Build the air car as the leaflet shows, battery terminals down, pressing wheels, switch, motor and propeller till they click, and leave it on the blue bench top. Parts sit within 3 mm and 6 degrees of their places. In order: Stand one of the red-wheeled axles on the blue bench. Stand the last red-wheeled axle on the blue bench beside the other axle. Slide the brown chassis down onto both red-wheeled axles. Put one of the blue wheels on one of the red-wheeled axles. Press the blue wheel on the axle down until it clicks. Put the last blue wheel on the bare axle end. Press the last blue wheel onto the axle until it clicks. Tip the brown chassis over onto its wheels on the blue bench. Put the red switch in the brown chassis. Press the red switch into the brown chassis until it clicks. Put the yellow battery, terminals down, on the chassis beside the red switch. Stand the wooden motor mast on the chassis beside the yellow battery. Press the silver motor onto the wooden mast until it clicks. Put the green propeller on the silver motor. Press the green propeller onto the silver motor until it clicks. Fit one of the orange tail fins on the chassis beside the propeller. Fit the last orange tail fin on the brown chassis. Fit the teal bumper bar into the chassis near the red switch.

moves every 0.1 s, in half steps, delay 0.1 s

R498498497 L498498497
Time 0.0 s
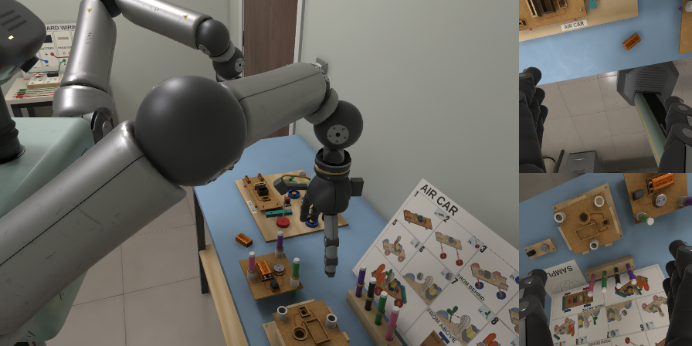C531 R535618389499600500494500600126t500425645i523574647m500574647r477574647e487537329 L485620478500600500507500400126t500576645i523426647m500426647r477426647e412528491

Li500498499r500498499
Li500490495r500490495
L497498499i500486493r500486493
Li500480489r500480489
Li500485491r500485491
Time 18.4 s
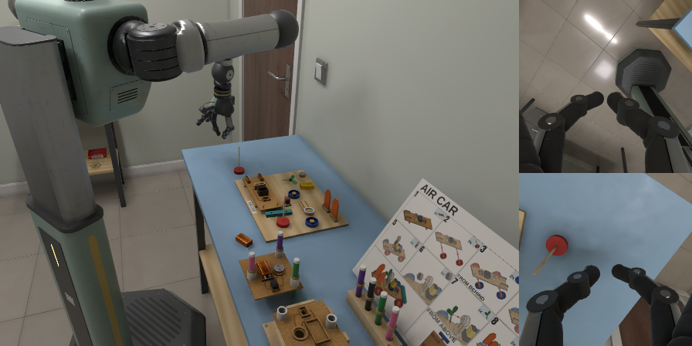C531 R473651570494600505425493566014t500484645i523601630m500515647r477601631e518549514 L362587623500600499580500440003t500511645i523399631m500491646r477399631e305494577

R562496443
R541496463500500500500
R525496479
R510498490
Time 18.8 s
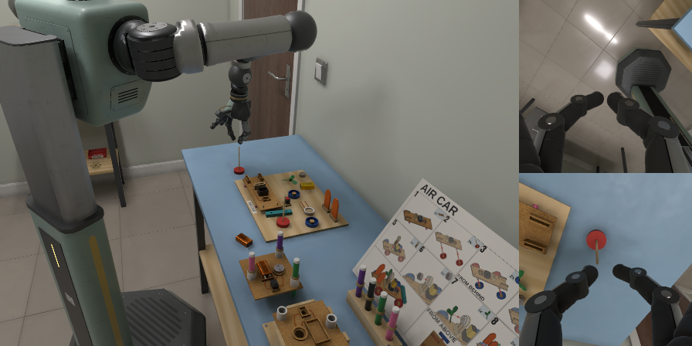C531 R487650558494600505425492566016t500483645i523602629m500516647r477602629e526547499 L363587622500600499580500440003t500511645i523399631m500491646r477399631e305494578

hold
hold
hold
R499508498
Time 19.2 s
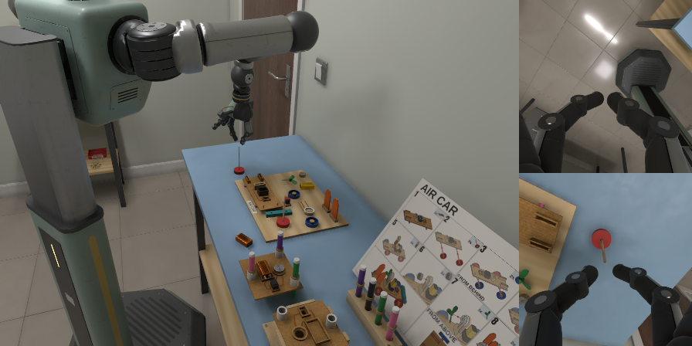C531 R488650557494600505425492566016t500483645i523602629m500516647r477602629e527547498 L362587623500600499580500440003t500511645i523399631m500491646r477399631e305494578

R499520498
R499532498
R500536500
R502532499499502498500
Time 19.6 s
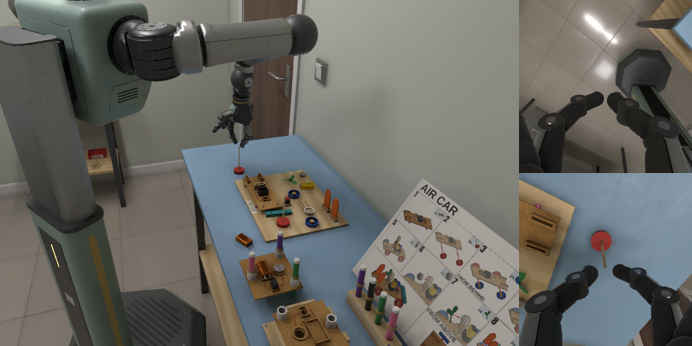C531 R488654558494600505425492566016t500483645i523602629m500516647r477602629e527550499 L362587623500600499580500440003t500511645i523399631m500491646r477399631e305494578

R501524497
R498512497500500500500
hold
hold
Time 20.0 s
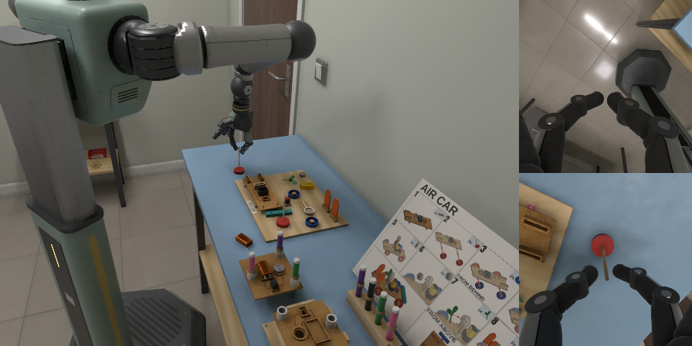C531 R488659558495600504425493566016t500483645i523602629m500516647r477602629e526553500 L362587623500600499580500440003t500511645i523399631m500491646r477399631e305494578

hold
R501500497t500504500m500496500
Rt500506500m500495500
Rm500494500
Rt500506500m500494500
Rt500506500m500494500
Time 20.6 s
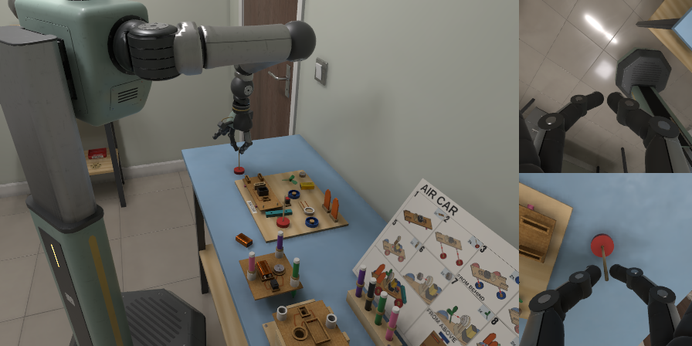C531 R488660558495600504425493566007t500487645i523602629m500511647r477602629e526553500 L362587623500600499580500440003t500511645i523399631m500491646r477399631e305494578

Rt500506500m500494500
R499494498t500502499m500496498
R499484498t500505497i500497503m500491495r500497503
R489480509t500508495i500494505m500486492r500494505
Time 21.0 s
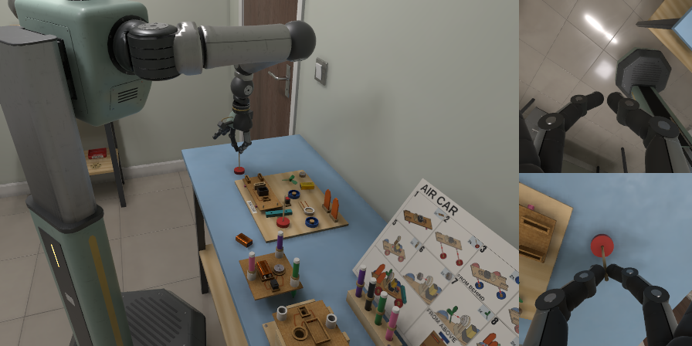C531 R488659558495600504425493566000t500490646i523602629m500508648r477602629e526553500 L362587623500600499580500440003t500511645i523399631m500491646r477399631e305494578

R468484525i500494505r500494505e484488537
R445492542t500509496i500494505m500487494r500494505
R428498556i500494505r500494505
R425502558t500506498i500493505m500491497r500493505
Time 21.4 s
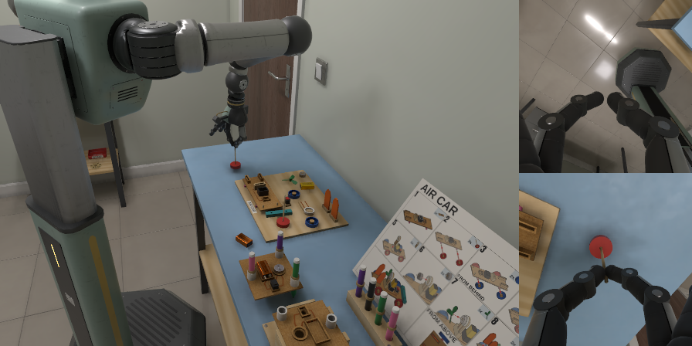C531 R482656563495600504425493566000t500491645i523596634m500507646r477596634e523551507 L363587623500600500580500440003t500511645i523399631m500491646r477399631e305493578

R434500550t500504499i500494504m500495498r500494504
R450498534i500498501m500494498r500498501e464504547
R468498520i500499501r500499501e475498532
R485498510503500501500i500499501r500499501
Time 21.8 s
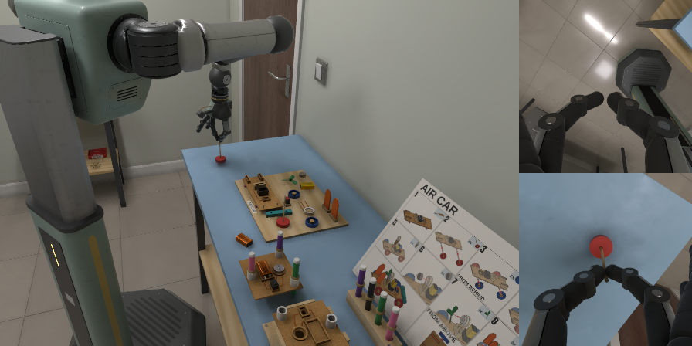C531 R468657575495600504425494566000t500491645i523590639m500507647r477590639e513553521 L362587623500600499580500440003t500511645i523399631m500491646r477399631e305494578

Rt500504498i500499500r500499500
Ri500502498m500493497r500502498
Ri500502498r500502498
Ri500499500r500499500
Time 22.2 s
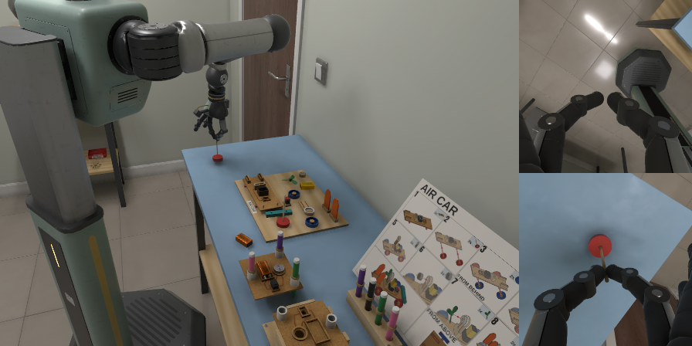C531 R466657576494600505425493566000t500491645i523589639m500508647r477589639e512553522 L362587623500600499580500440003t500511645i523399631m500491646r477399631e305494578

R500502496
R503508496502500503500
R503512498
R503512498502500503500
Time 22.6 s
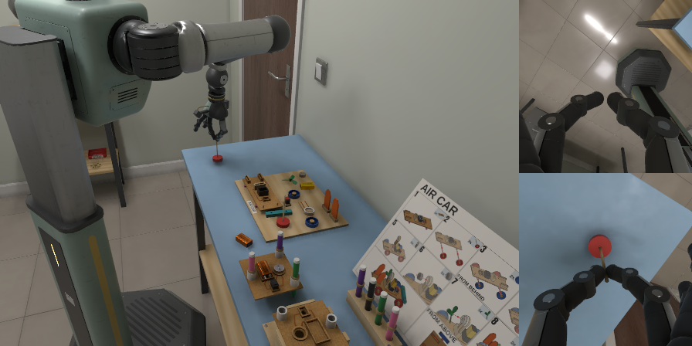C531 R466658576493600505425492566000t500491645i523588639m500508647r477588639e512554522 L362587623500600499580500440003t500511645i523399631m500491646r477399631e305494578

R501508497
hold
R501500497
hold
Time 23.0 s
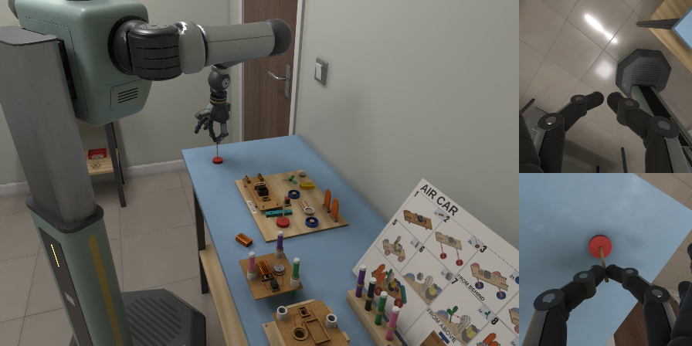C531 R466660576492599506425490566000t500491645i523588640m500508647r477588640e513556521 L362587623500600499580500440003t500511645i523399631m500491646r477399631e305494578

hold
R501500497t500502499m500497498
Rt500500501m500500501
R501502497t500499500m500501500
hold
Rt500499499m500501499
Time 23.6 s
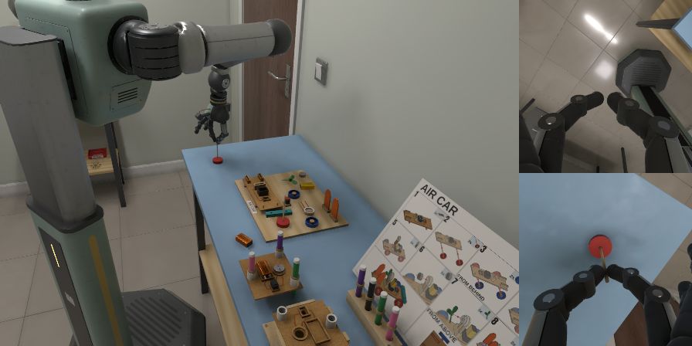C531 R466660576492600506425490566001t500490645i523588640m500509648r477588640e513556521 L362587623500600499580500440003t500511645i523399631m500491646r477399631e305494578

R499496498t500498500
R499484498t500495500i500501499m500505500r500501499
R502470495t500492500i500508495m500508500r500508495
R507454484i500509494r500509494
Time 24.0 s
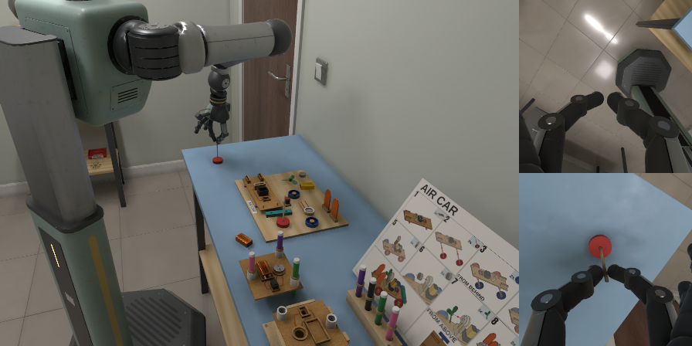C531 R466659576492600506425490566005t500488645i523588639m500510647r477588639e513555521 L362587623500600499580500440003t500511645i523399631m500491646r477399631e305494578

R518446470i500509494m500504500r500509494
R539462437t500498500i500508494r500508494
R558484406e554482415
R569496389499500498500e555488401
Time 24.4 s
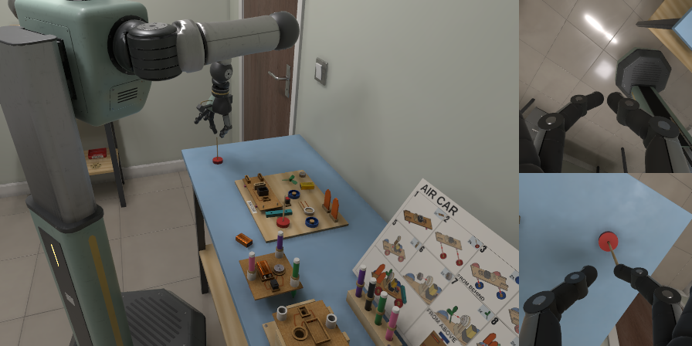C531 R470650570492599506425490566018t500482645i523599632m500517647r477599632e519550513 L362587623500600499580500440003t500511645i523399631m500491646r477399631e305494578

R569496386i500502498r500502498e548490393
R566496388497500499500i500501499
R566496392
R569496389
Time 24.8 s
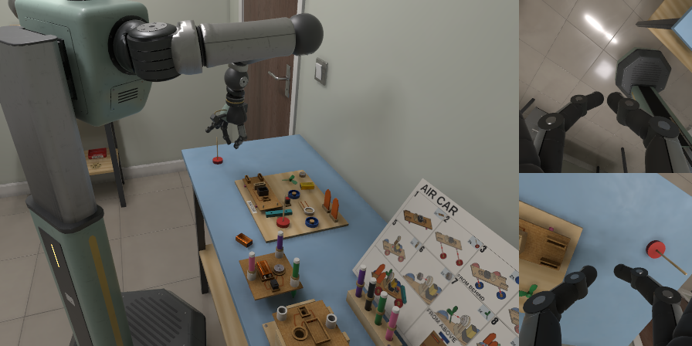C531 R484649546493600506425491566018t500482645i523602630m500517647r477602629e530548489 L363587622500600499580500440003t500511645i523399631m500491646r477399631e305494578

R566496388499500498500
R567496390e501500365
R568496391499500498500
R567496390497500499500
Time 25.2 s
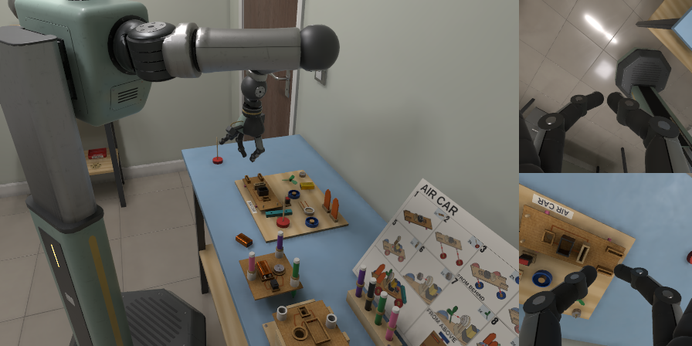C531 R499649522493600506425491566018t500482645i523602629m500517647r477603629e533548458 L362587623500600499580500440003t500511645i523399631m500491646r477399631e305493578

R566498388496500497500
R567496390
R565496395
R559496401
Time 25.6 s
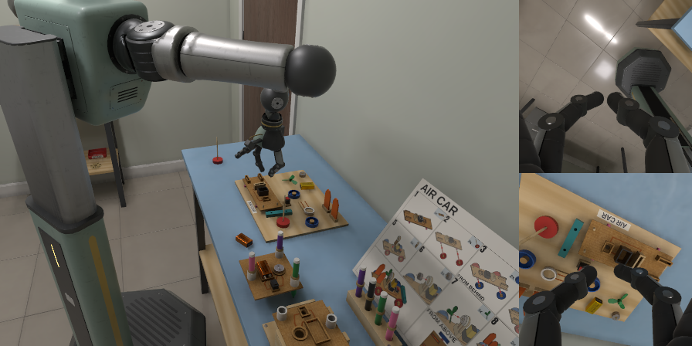C531 R513648498494600505425492566018t500481645i523602629m500517647r477603629e525553427 L363587622500600499580500440003t500511645i523399631m500491646r477399631e305493578

R551496415
R536496441498500497500
R520498466
R510498485
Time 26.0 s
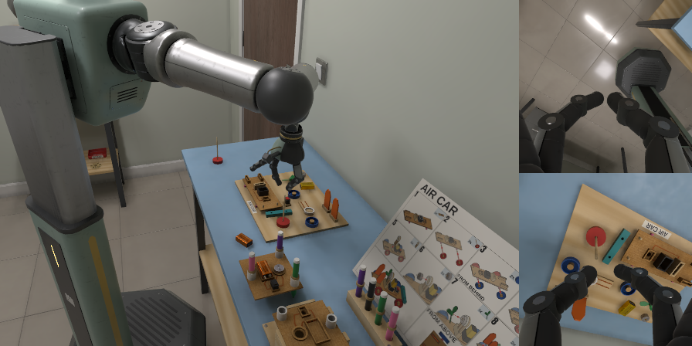C531 R524648480494600505425492566018t500481645i523602629m500517647r477603629e514557409 L363587622500600500580500440003t500511645i523399631m500491646r477399631e305493578

R502500495
hold
hold
hold
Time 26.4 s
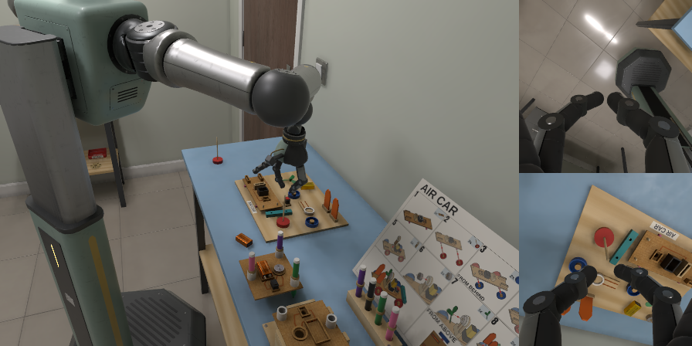C531 R525648478495600504425493566018t500481645i523602629m500517647r477603629e512557408 L363587623500600500580500440003t500511645i523399631m500491646r477399631e305493578

hold
R496498500
hold
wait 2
R496508500501500502500t500501500m500499500
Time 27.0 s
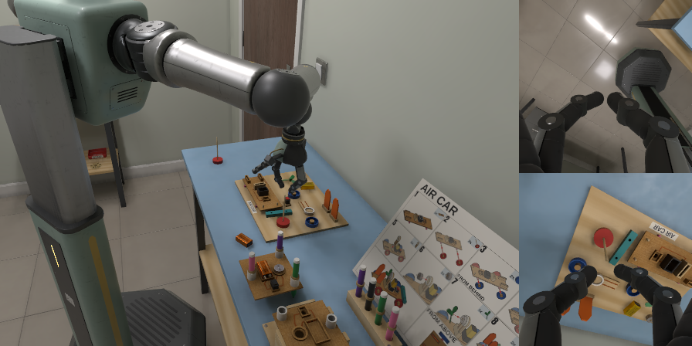C531 R525648478495600504425493566018t500481645i523602629m500517647r477603629e513557408 L363587623500600500580500440003t500511645i523399631m500491646r477399631e305493578

R494520501
R494530501
R496536500
R497534499
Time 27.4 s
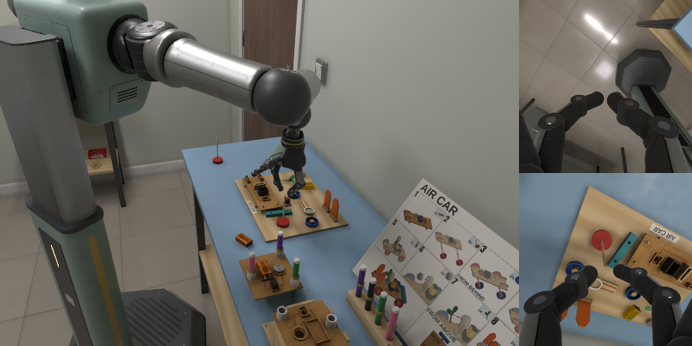C531 R524652479494600504425493566017t500482645i523602629m500516647r477603629e513557409 L363587622500600500580500440003t500511645i523399631m500491646r477399631e305493578

R499524498
R497512499
hold
R499498498
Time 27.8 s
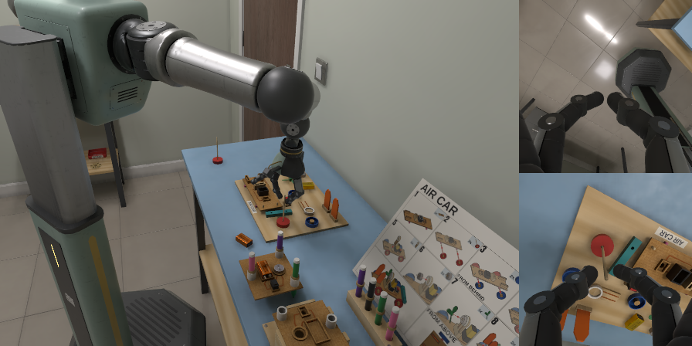C531 R524657479494600504425493566016t500482645i523602629m500516647r477603629e515557410 L363587622500600500580500440003t500511645i523399631m500491646r477399631e305493578

hold
Rt500502500m500498500
Rt500505500m500495500
R497500499t500505500m500495500
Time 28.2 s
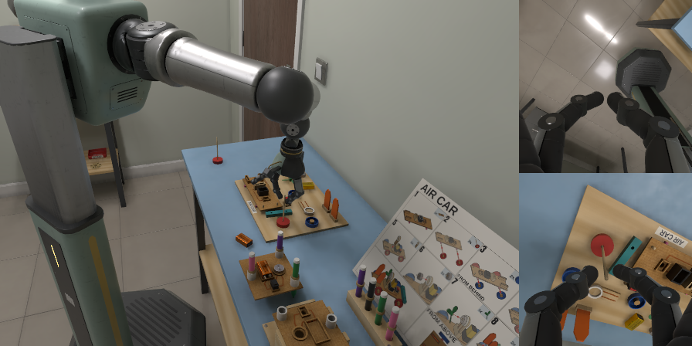C531 R524657479494600504425493566014t500483645i523602629m500515647r477603629e514557410 L363587622500600500580500440003t500511645i523399631m500491646r477399631e305493578

Rt500505500m500495500
Rt500505500m500495500
R499498498t500505500m500495500
Rt500505500m500494500
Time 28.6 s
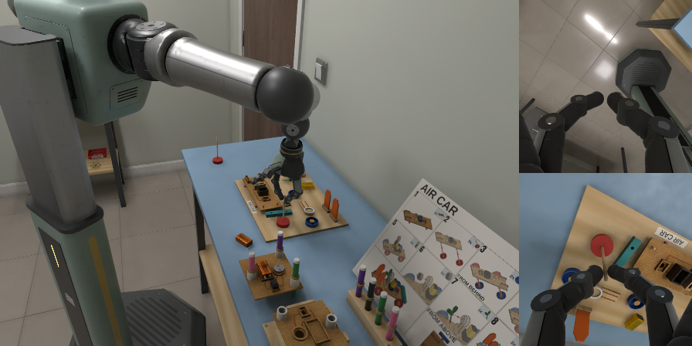C531 R524658479494600504425493566003t500489645i523602629m500509647r477603629e515557410 L363587622500600500580500440003t500511645i523399631m500491646r477399631e305493578

Rt500501500m500497499
Rt500504498i500498502m500493496r500497502
Rt500507496i500494505m500488493r500494505
R497498499r500494505
